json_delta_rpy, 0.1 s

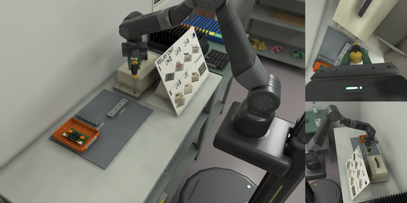R 634 22 196, -1 0 -100, -77 -64 1, 31. Base. Camera 74 901 934, 34 -66 -68, -87 -50 5

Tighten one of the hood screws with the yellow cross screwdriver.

{"arm": {"rotation": {"roll": 0.0, "pitch": 0.0, "yaw": -11.2}, "grip": 0.20}}
